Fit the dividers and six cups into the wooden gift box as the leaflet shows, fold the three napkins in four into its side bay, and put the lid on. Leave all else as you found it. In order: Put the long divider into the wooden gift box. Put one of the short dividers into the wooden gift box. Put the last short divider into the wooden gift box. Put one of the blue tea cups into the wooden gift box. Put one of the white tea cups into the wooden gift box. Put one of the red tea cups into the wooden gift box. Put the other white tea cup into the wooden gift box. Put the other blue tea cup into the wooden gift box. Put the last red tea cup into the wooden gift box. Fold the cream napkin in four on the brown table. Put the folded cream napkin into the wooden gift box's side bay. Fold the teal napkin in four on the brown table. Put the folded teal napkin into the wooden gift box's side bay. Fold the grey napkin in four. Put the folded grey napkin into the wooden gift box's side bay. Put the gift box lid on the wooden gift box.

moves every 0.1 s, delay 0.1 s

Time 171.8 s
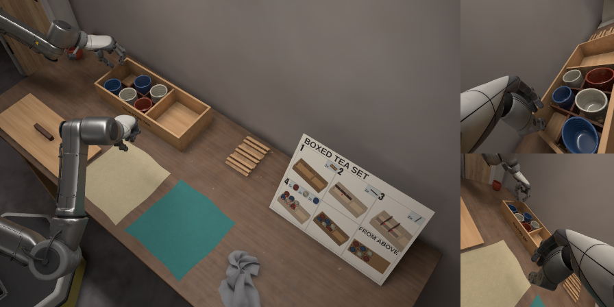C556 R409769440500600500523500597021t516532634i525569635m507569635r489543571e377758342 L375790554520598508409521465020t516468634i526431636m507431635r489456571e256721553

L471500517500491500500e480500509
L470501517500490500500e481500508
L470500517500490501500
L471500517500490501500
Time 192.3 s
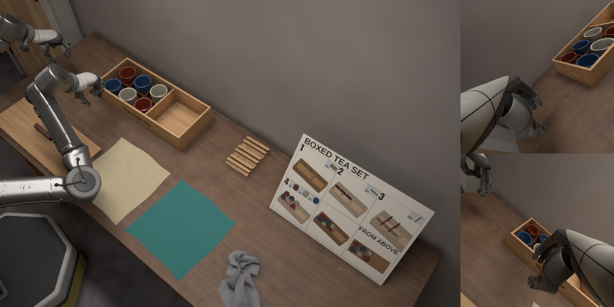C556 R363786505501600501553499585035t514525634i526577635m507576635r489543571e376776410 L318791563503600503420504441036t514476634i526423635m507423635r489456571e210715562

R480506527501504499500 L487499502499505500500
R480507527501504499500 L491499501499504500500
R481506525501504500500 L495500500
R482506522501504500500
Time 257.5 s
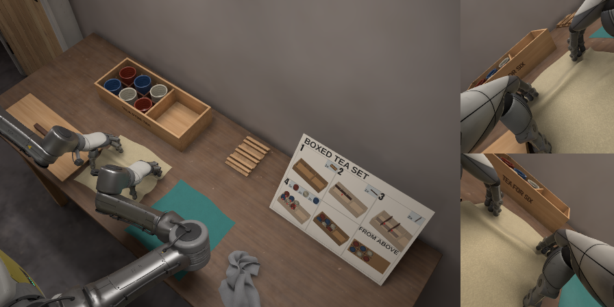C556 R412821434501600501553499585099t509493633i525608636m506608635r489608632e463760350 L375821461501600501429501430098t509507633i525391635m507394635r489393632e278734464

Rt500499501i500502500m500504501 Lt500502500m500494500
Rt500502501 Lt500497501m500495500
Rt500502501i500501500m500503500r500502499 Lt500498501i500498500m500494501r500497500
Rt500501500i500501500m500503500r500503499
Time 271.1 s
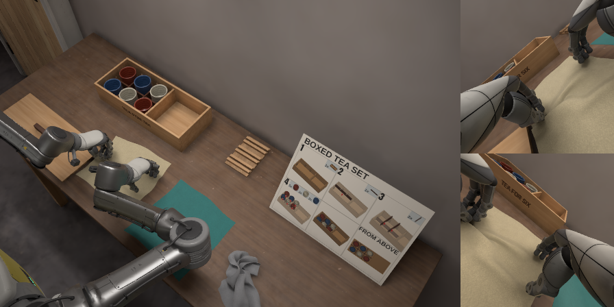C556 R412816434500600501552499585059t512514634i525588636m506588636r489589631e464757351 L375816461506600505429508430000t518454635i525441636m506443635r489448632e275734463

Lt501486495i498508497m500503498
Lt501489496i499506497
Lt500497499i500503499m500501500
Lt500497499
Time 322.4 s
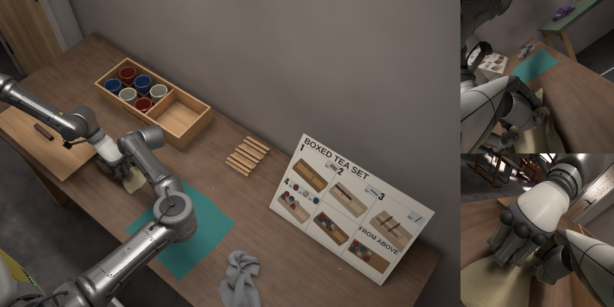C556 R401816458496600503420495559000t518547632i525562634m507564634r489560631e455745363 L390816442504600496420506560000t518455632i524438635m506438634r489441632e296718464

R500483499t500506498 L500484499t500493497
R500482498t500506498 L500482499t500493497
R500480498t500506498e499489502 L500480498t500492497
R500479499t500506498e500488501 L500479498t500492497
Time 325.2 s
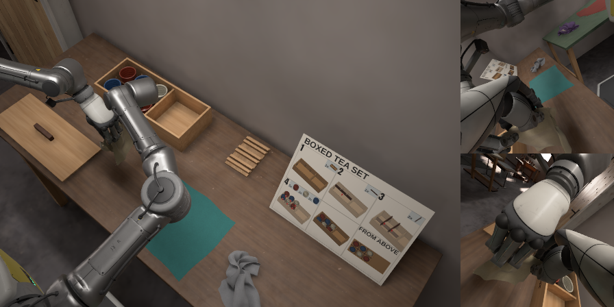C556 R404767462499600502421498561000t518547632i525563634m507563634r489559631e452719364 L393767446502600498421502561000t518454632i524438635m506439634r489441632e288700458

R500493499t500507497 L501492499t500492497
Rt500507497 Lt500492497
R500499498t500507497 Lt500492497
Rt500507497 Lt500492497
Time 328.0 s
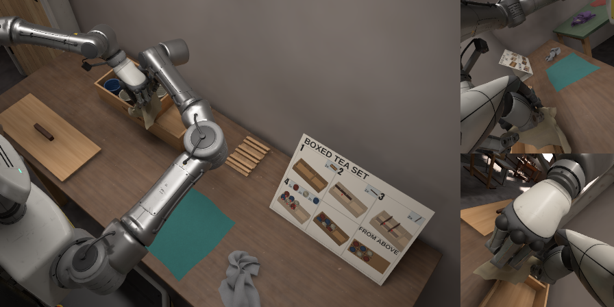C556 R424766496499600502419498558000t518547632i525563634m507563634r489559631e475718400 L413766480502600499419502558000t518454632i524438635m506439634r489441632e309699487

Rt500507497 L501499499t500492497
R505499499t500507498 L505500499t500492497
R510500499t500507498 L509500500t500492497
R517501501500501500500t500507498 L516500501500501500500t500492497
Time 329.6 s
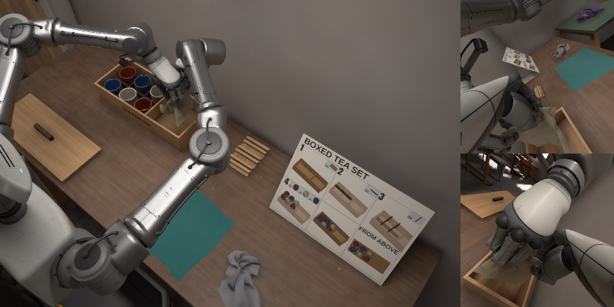C556 R452769500499600501421498561000t518547632i525563634m507563634r489559631e477724399 L439769485501600499421502561000t518454632i524438635m506439634r489441632e336704490

Rt500507497 L500499499t500492497
Rt500507497 Lt500492497
Rt500507497 Lt500492497
Rt500507497 Lt500492497
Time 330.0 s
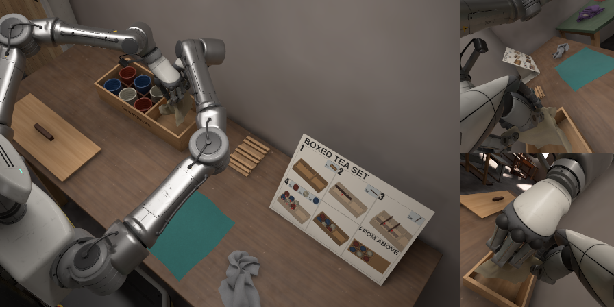C556 R452769500499600501421498561000t518547632i525563634m507563634r489559631e477724399 L439769485501600499421502561000t518454632i524438635m506439634r489441632e336704490

Rt500507497 Lt500492497
Rt500507497 Lt500492497
Rt500507497 Lt500492497
Rt500507497 Lt500492497
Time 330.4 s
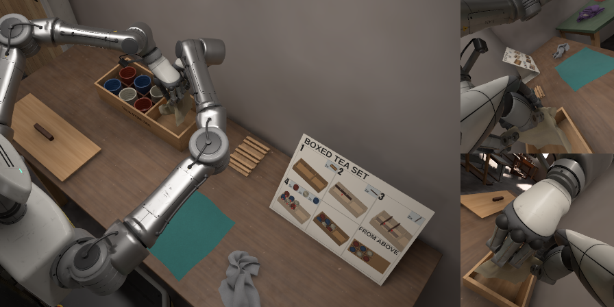C556 R452769500499600501421498561000t518547632i525563634m507563634r489559631e477724399 L439769485501600499421502561000t518454632i524438635m506439634r489441632e336704490

Rt500507498 Lt500492497
Rt500507498 Lt500492497
Rt500507498 Lt500492497
Rt500507497 Lt500492497
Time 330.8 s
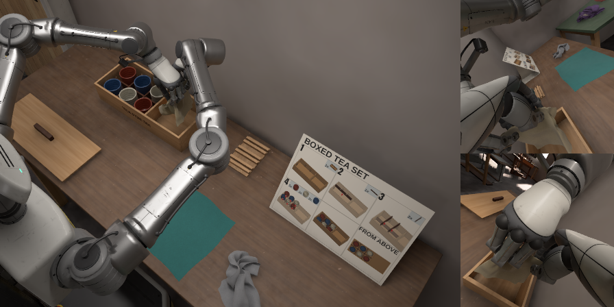C556 R452769500499600501421498561000t518547632i525563634m507563634r489559631e477724399 L439769485501600499421502561000t518454632i524438635m506439634r489441632e336704490

Rt500507497 Lt500492497
Rt500507497 Lt500492497
R501499497t500507497 L501499497t500492497
R503500496t500507497 L504500496t500492497
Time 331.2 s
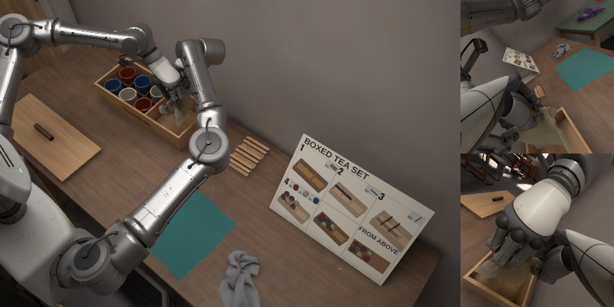C556 R452769500499600501421498561000t518547632i525563634m507563634r489559631e477724399 L440769484501600499421502561000t518454632i524438635m506439634r489441632e336704490

R507500493t500507497e502500498 L507500493t500492497
R511500490t500507497e505499496 L511500490t500492497
R513500488t500507497 L513501488t500492497
R515501486t500507498 L515501487t500492497
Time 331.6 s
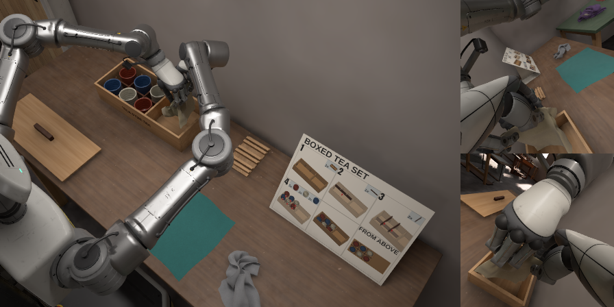C556 R456769497499600501421498561000t518546632i525562634m507563634r489559631e480724396 L444769481501600499421502561000t518454632i524438635m506439634r489441632e340704489

R516501486t500507498 L515501487t500492497e518500496
R515502486t500507498 L515501486t500492497e519500496
R516502486t500507497 L515501486t500492497e518501496
R515501486t500507497 L515502486t500492497
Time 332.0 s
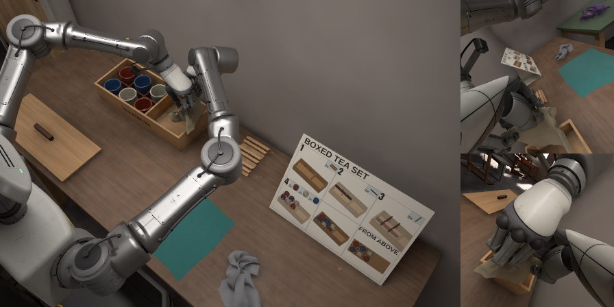C556 R463771491499600501421498561000t518547632i525563634m507563634r489559631e486725390 L451770476501600499421501561000t518454632i524438635m506439634r489441632e347704487

R515501486t500507497 L515502487t500492497
R515501487t500507497 L516501487t500492497
R515501487t500507497 L515501487t500492497
R515501487t500507497 L515502487t500492497
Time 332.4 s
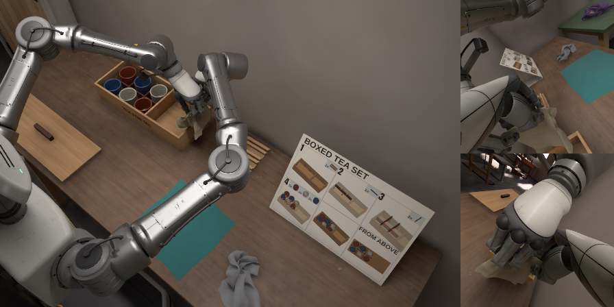C556 R470771486499600501421498561000t518547632i525563634m507563634r489559631e490726385 L458771470501600499421501561000t518454632i524438635m506439634r489441632e353704485

R514502487t500507497 L514502487t500492497e518502494
R512504488t500507497 L512504489t500492497e516502494
R510507490t500507498e503502496 L510506490t500492497
R508510493t500507498e502505497 L508509493t500492497
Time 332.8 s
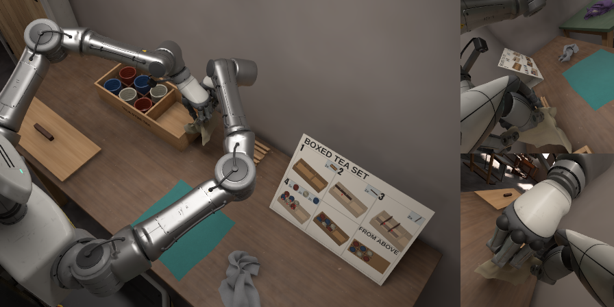C556 R476774481499600501421498561000t518546632i525562634m507563634r489559631e493727381 L464774466501600499421501561000t518454632i524438635m506439634r489441632e359704483

R505512496t500507498e501509500 L505513495t500492497
R502516497t500507497e500511502 L502516497t500492497
R500518498t500507497 L499518498t500492497
R499518499t500507497 L499518499t500492497
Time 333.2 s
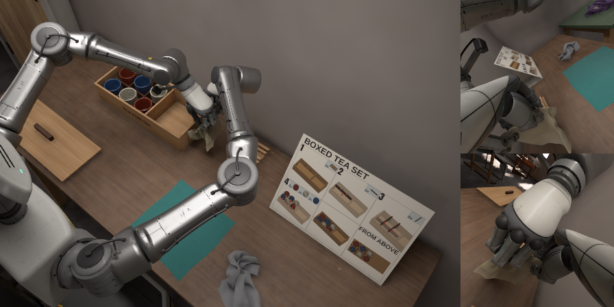C556 R478781480499600501421498561000t518547632i525563634m507563634r489559631e495730379 L465781465501600499421501561000t518454632i524438635m506439634r489441632e362708483

R498518499t500507497 L498518499t500492497
R497517500t500507497 L497517500t500492497
R496515502t500507497 L496515502t500492497
R493512504t500507497 L493512504t500492497
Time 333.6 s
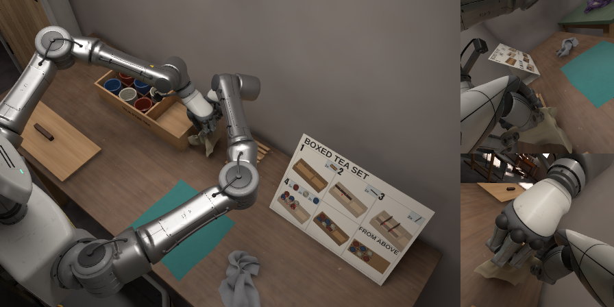C556 R477789481499600501421498561000t518547632i525563634m507563634r489559631e494735380 L465789465501600499421501561000t518454632i524438635m506439634r489441632e362712484

R490509505t500507497 L490510506t500492497e496507504
R487506507t500507498 L487507508t500492497e493506505
R485503509t500507498 L485503509t500492497e491506506
R484502511t500507498 L484501511t500492497e488505506
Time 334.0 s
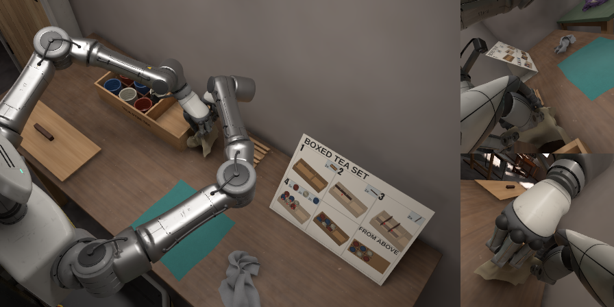C556 R472792484499600501421498561000t518547632i525563634m507563634r489559631e492737383 L460792469501600499421502561000t518454632i524438635m506439634r489441632e358713486

R483501511t500507497 L483501511t500492497e488505506
R484501511t500507497 L483501512t500492497e488505506
R483500511t500507497 L484501511t500492497
R483500511t500507497 L484501511t500492497
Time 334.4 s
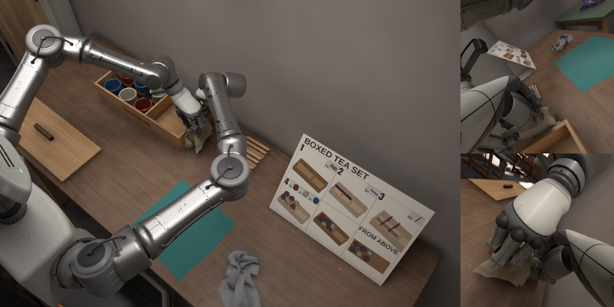C556 R465793490499600501421498561000t518547632i525563634m507563634r489559631e488737389 L453793474502600499421502561000t518454632i524438635m506439634r489441632e351714489

R483501511t500507497 L483501510t500492497
R484503510t500507497e487501515 L484502511t500492497
R485504510t500507497 L485505510t500492497
R486506510t500507497 L485507510t500492497
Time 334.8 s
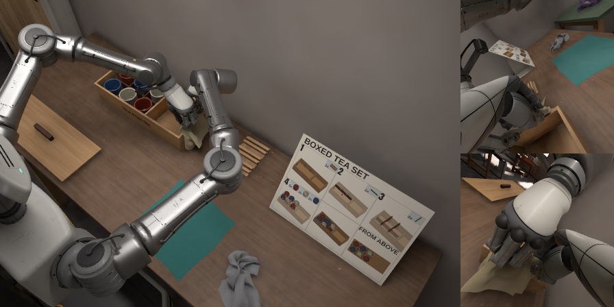C556 R458794495499600501421498561000t518547632i525563634m507563634r489559631e483737394 L446794479502600499421502561001t518455632i524438635m506438634r489441632e345715491

R487508509t500507497 L486508509t500492497e493507503
R487510508t500507498 L487510509t500491497e494508503
R487511507t500507498 L488512508t500491497e494510503
R487512507t500507498 L488513508t500491496e494510503
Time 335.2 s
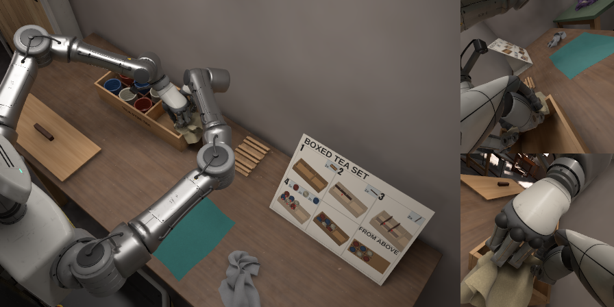C556 R453799499499600501421498561000t518547632i525563634m507563634r489559631e479740399 L441799484501600499421502561001t518456633i524438634m506439634r489441632e341718493

R488513508t500507497 L488512508t500491496
R488512508t500507497 L488512508t500491497i500506498
R488512507t500507497 L488513508t500492497
R488511507t500507497 L488512508t500492497
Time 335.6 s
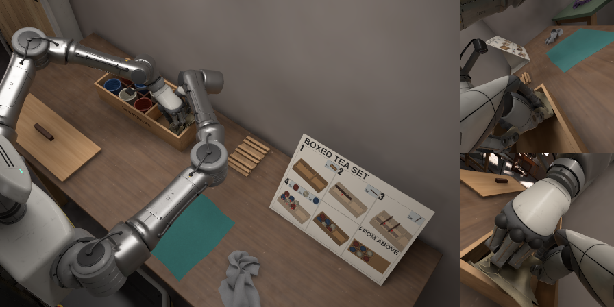C556 R448805503499600501421498561000t518547632i525563634m507563634r489559631e474744403 L436805488501600499421502561000t518454632i525438635m506439634r489441632e337721494

R487512507t500507497 L488512508t500492497m500502499
R487512507t500507497 L488511507t500492497
R488511507t500507497 L488511507t500492497
R489510507t500507498 L489510507t500492497e496507501
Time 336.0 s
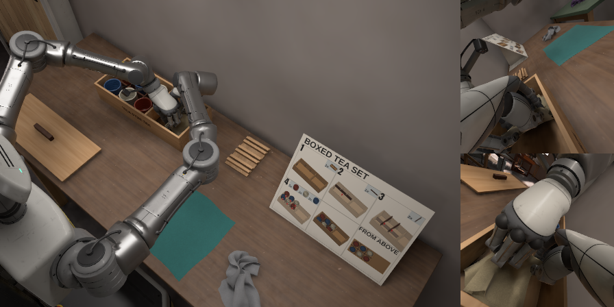C556 R442810507499600501421498561000t518547632i525562634m507563634r489559631e467748407 L430810492501600499421502561000t518454632i525438635m507439634r489441632e333725495

R491509505t500507498 L490509506t500492497
R493506503t500507497 L493507504t500492497
R495503501t500507497 L496504501t500492497
Rt500507497 Lt500492497
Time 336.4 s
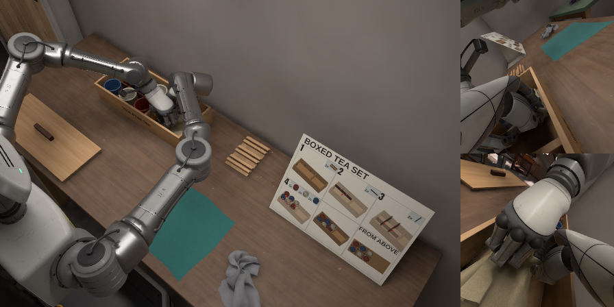C556 R439814510499600501421498561000t518547632i525563634m507563634r489559631e463750410 L427814494501600499421502561000t518455632i525438635m507439634r489441632e331727496

Rt500507497 Lt500492497
Rt500507497 L500499499t500492497
Rt500507497 Lt500492497
Rt500506498i499495499r500501500 Lt500493498i499505499
Rt499499500i499499500m500501500r500504500 Lt499500500i499501500m500498501r499496500
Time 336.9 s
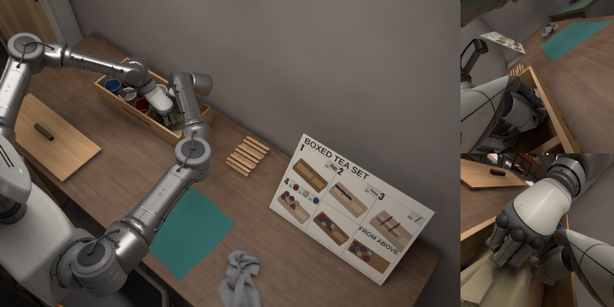C556 R439814510499600501421498561000t518546632i525562634m507563634r489559631e463750410 L427814494501600499421502561000t518455632i525438635m507439634r489441632e331727496

Rt498490502i500504501m500504501r500508500 Lt498509501i500495500m500494501r500492500
Rt498487502i500506501m500506501r500509500 Lt498512501i500493500m500493501r500491500
Rt498488502 Lt498511502r500493500
Rt499494501 Lt499506501
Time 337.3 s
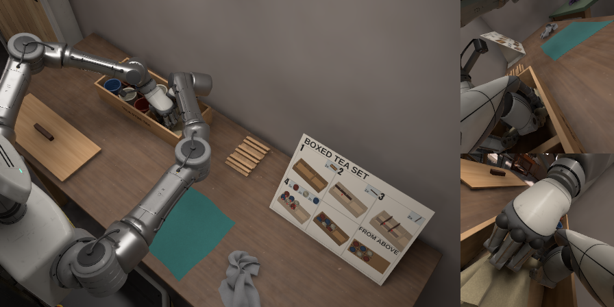C556 R439814510499600501421498561019t516533634i525568636m507569635r489569631e463750410 L427814494501600499421502561019t516467634i525432635m507432635r489431632e331727496

hold
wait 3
Rt500498500i500503500m500502500r500502500 Lt500503500i500497500m500496500r500497500
Rt499495500i500506500m500505500r500506500 Lt499505500i500494500m500494500r500494500
Rm500505500 Lt499505500
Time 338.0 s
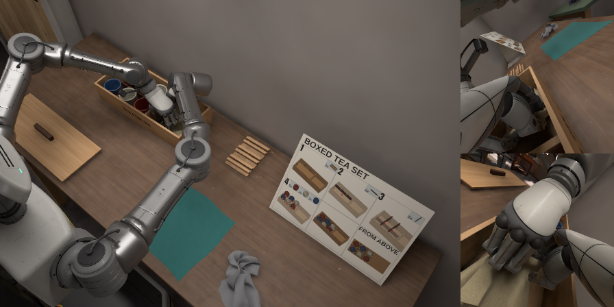C556 R439814510499600501421498561023t515531635i525570636m507570635r489570631e463750410 L427814494501600499421502561023t515469634i525430635m507429635r489429632e331727496

hold
hold
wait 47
R500498498 L500498498
R500495498 L500496498
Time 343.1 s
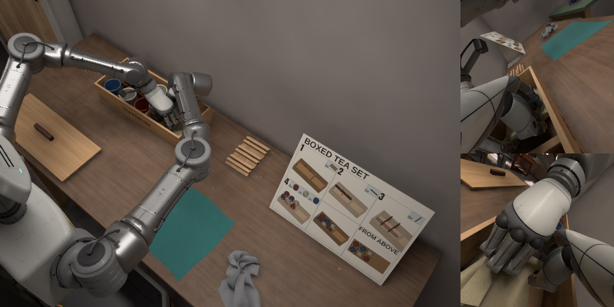C556 R439814510499600501421498561031t515527635i525574636m507574635r489575631e463750410 L427814494501600499421502561031t515473634i525425635m507426635r489425632e331727496

R500492498e496494502 L500492499
R500489498 L500489499
R499486498 L499487499
R498484498 L499485499
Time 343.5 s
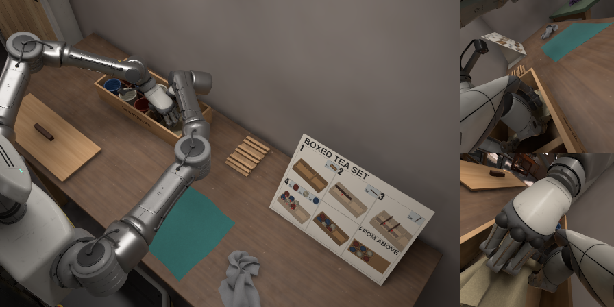C556 R439811510499600501421498561031t515527635i525574636m507574635r489575631e463747410 L427810494501600499421502561031t515473634i525425635m507426635r489425632e330725495

R499484498 L499484499
R499485498 L499485499
R499485498 L499485499
R500484498 L500484499e502494499
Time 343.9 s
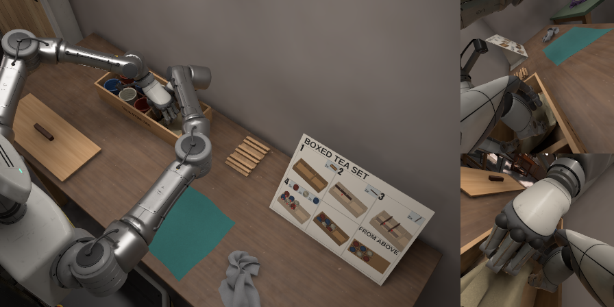C556 R439804510499600501421498561031t515527635i525574636m507574635r489575631e464743410 L426804495501600499421502561031t515473634i525425635m507426635r489425632e328722495

R501484498 L501484498e503494499
R501484497 L501485498e503495499
R501485496 L502485498e503496499
R502484496 L502484497e503496499
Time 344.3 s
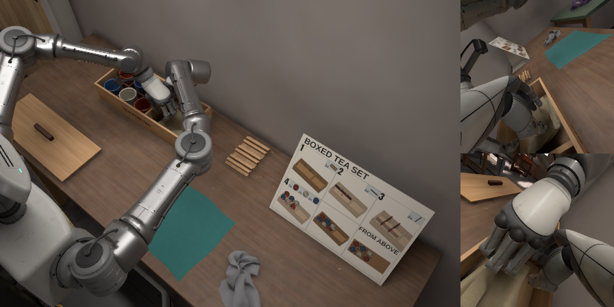C556 R439797510499600501421498561031t515527635i525574636m507574635r489575631e465740409 L427797494501600499421502561031t515473634i525425635m507426635r489425632e328718494

R502484497 L502484497e503496499
R501485497 L502485497e504496499
R501485496 L502485497e504496499
R502484496 L502485497e503496499
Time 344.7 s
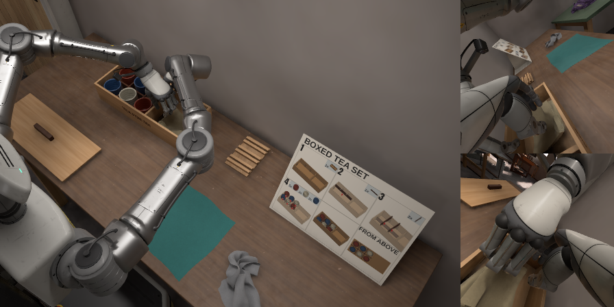C556 R440792510499600501421498561031t515527635i525574636m507574635r489575631e466736408 L428792494501600499421502561031t515473634i525425635m507426635r489425632e328715494

R502484496 L502485497e503496499
R502486496 L502485497e504497499
R501488497 L501487497e503498499
R501491497 L501491498e503498499
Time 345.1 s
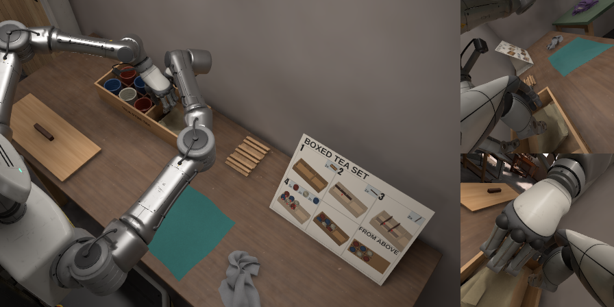C556 R441786509499600501421498561031t515527635i525574636m507574635r489575631e467733408 L428785493501600499421502561031t515473634i525425635m507426635r489425632e327713493

R500494498 L501494498
R500496498
R500498498
hold
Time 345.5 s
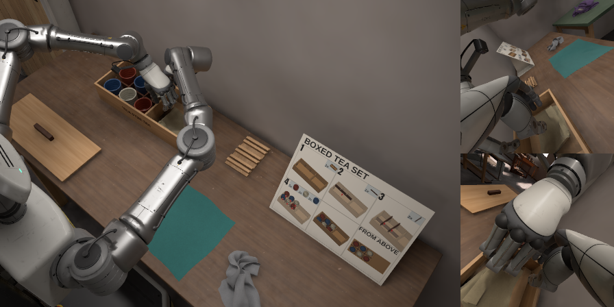C556 R441784509499600501421498561031t515527635i525574636m507574635r489575631e467732408 L429784493501600499421502561031t515473634i525425635m507426635r489425632e328712493

hold
B498498500
B491493498
B480485497
